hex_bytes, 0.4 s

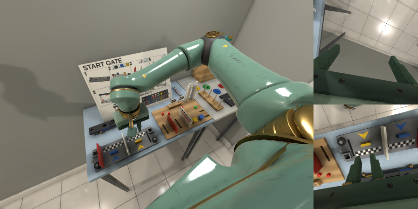R -86 416 236, 0 100 1, -90 0 -44, 20. L -497 279 35, 0 100 0, -81 0 -58, 110. Base. Camera 529, 0 74 67, 100 0 0

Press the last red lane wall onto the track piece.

8072DC847800800800D1E800800800800800800000800800800
